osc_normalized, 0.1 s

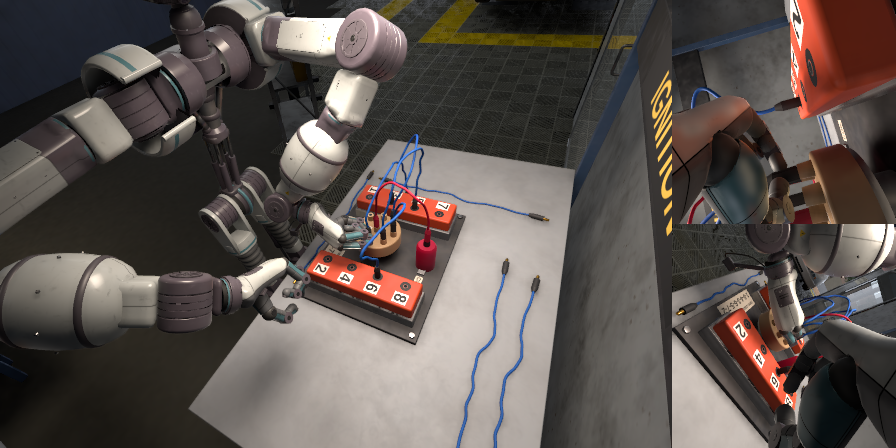R 472 -334 192, 48 17 -86, -10 98 15, 6, tips 24 39 133, 26 77 135, 8 54 93. L 497 -45 138, 70 65 -30, -70 71 -11, 0, tips 21 -44 133, 27 -71 137, 9 -55 79. Base. Camera 799 -596 807, -43 57 -70, 87 48 -14

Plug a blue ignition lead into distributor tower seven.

[0.000, 0.000, 0.000, 0.000, 0.000, 0.000, 0.90, 0.000, 0.000, 0.000, 0.000, 0.000, 0.000, 0.000, 0.000, 0.000, -0.005, 0.006, 0.006, 0.000, 0.000, 0.000, 1.00, -0.021, 0.070, 0.063, -0.025, -0.069, 0.073, 0.000, 0.000, 0.000, 0.000, 0.000, 0.000]
